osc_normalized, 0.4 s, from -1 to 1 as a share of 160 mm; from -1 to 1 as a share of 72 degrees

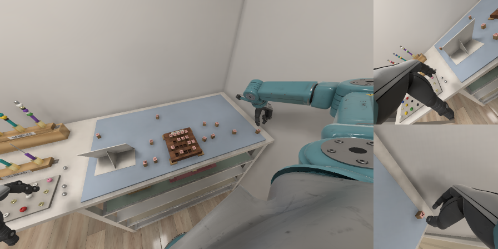R 295 -646 83, -27 7 -96, -22 -98 -1, 12, tips 15 27 124, 16 66 125, 6 43 74. L 427 256 161, 0 0 -100, -98 20 0, 96, tips 15 12 123, 21 -106 124, 4 -106 125. Base. Head -35 45. Camera 125 -47 552, 58 -41 -71, -57 -82 0

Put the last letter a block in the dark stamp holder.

[-0.005, -0.019, -0.027, 0.001, 0.001, -0.007, 0.74, 0.000, 0.000, 0.000, 0.000, 0.000, 0.000, 0.000, 0.000, 0.000, 0.000, 0.000, 0.000, 0.000, 0.000, 0.000, -1.00, 0.000, 0.000, 0.000, 0.000, 0.000, 0.000, 0.000, 0.000, 0.000, 0.000, 0.000, 0.000, 0.000, 0.000]
